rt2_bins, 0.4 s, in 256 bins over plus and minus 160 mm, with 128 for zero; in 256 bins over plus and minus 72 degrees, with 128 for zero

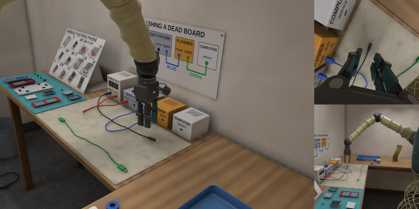R 817 -382 883, 2 -3 -100, -100 -8 -2, 35. Camera 73 -952 1371, 74 53 -41, 59 -80 4

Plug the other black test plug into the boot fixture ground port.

0 127 123 114 130 129 125 176
